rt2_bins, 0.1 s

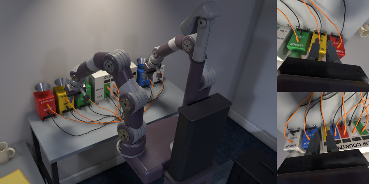R 467 -175 990, 40 1 -92, 0 100 1, 22. L 465 292 990, 41 0 -91, 0 100 0, 22. Base. Camera -717 739 1907, 67 -48 -57, -55 -83 7

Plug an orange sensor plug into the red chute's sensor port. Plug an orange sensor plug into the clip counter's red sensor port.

0 124 123 130 128 128 128 194 124 123 130 128 128 128 194 128 128 128
